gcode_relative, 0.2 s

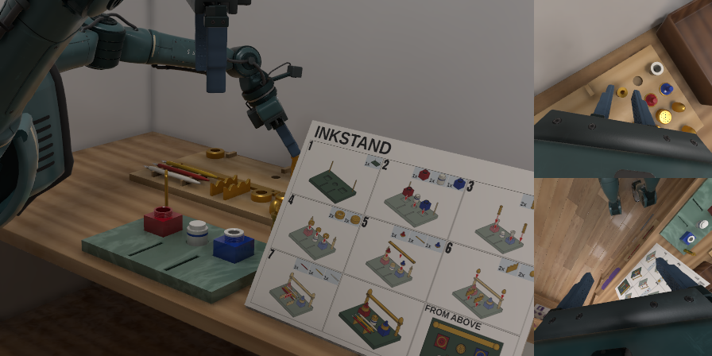R 332 -118 401, 0 0 -100, 0 100 0, 110. L 588 590 92, 52 -4 -85, -8 -100 0, 32. Base. Camera 213 -1132 613, 17 93 -32, 98 -17 3

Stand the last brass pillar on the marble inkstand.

T2 G91 G1 X0.7 Y0.1 Z-15.4
